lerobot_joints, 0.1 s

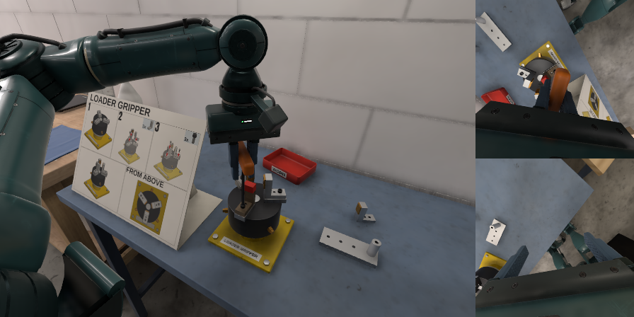R joints 131 50 -110 123 118 -88 107, 346 -186 216, 0 -1 -100, -63 -77 0, 110. L joints 117 55 -97 114 111 -97 -76, 390 222 221, 0 -1 -100, -71 71 -1, 18. Torso joints 380. Base. Head 33 33. Camera 104 48 467, 70 45 -55, 54 -84 0
{"right_j1.pos": 130.8, "right_j2.pos": 50.2, "right_j3.pos": -109.6, "right_j4.pos": 123.2, "right_j5.pos": 117.6, "right_j6.pos": -87.8, "right_j7.pos": 107.2, "right_grip.pos": 100, "left_j1.pos": 117.4, "left_j2.pos": 54.8, "left_j3.pos": -97.3, "left_j4.pos": 113.9, "left_j5.pos": 111.1, "left_j6.pos": -96.9, "left_j7.pos": -75.6, "left_grip.pos": 16, "t1.pos": 379.8, "forward.pos": 0.0, "left.pos": 0.0, "turn_left.pos": 0.0, "pan.pos": 32.8, "tilt.pos": 33.4}

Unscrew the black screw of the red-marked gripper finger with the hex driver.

{"right_j1.pos": 130.7, "right_j2.pos": 50.2, "right_j3.pos": -109.6, "right_j4.pos": 123.1, "right_j5.pos": 117.6, "right_j6.pos": -87.8, "right_j7.pos": 107.1, "right_grip.pos": 100, "left_j1.pos": 120.0, "left_j2.pos": 54.8, "left_j3.pos": -100.8, "left_j4.pos": 114.2, "left_j5.pos": 112.1, "left_j6.pos": -95.4, "left_j7.pos": -45.2, "left_grip.pos": 0, "t1.pos": 379.7, "forward.pos": 0.0, "left.pos": 0.0, "turn_left.pos": 0.0, "pan.pos": 32.8, "tilt.pos": 33.4}
